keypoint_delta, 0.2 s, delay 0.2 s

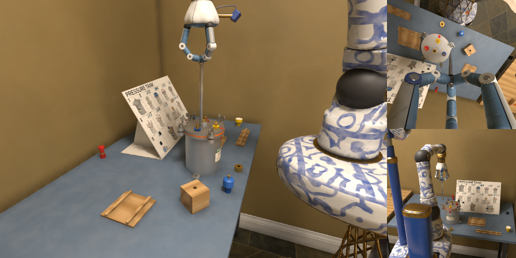R 22 61 648, 0 100 -1, -52 -1 -86, 5, tips 0 -12 132, 8 5 132, -9 5 132. Base. Camera 453, 0 38 93, 100 0 0

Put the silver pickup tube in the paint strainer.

R509492571499500497504500506t500506496i491495494m509495494 B500500500
